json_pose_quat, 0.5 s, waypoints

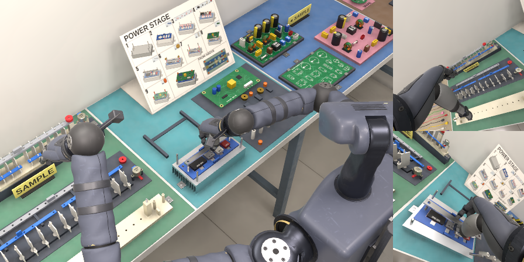R 532 -18 92, 1 0 -100, 100 4 1, 2, tips 15 35 124, 16 59 125, 6 45 63, -10 43 56, -21 40 52. L 540 420 353, 0 0 -100, -99 -17 0, 96, tips 15 12 123, 21 -106 124, 4 -106 125, -13 -107 122, -28 -104 102. Base. Camera -208 688 1333, 49 -44 -75, -65 -76 1
{"right": {"position": [0.532, -0.018, 0.092], "rotation": [0.004, 0.694, 0.720, 0.004], "gripper": 0.002, "thumb": [0.015, 0.035, 0.124], "index": [0.016, 0.059, 0.125], "middle": [0.006, 0.045, 0.063], "ring": [-0.010, 0.043, 0.056], "little": [-0.021, 0.040, 0.052]}, "left": {"position": [0.540, 0.420, 0.353], "rotation": [0.000, -0.764, 0.645, 0.000], "gripper": 0.096, "thumb": [0.015, 0.012, 0.123], "index": [0.021, -0.106, 0.124], "middle": [0.004, -0.106, 0.125], "ring": [-0.013, -0.107, 0.122], "little": [-0.028, -0.104, 0.102]}, "base": [0.000, 0.000, 0.000]}

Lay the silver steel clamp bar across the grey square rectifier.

{"right": {"position": [0.532, -0.019, 0.087], "rotation": [0.028, 0.699, 0.715, -0.013], "gripper": 0.000, "thumb": [0.016, 0.047, 0.120], "index": [0.018, 0.048, 0.121], "ring": [-0.010, 0.043, 0.055], "little": [-0.021, 0.041, 0.052]}, "left": {"position": [0.539, 0.420, 0.353]}}
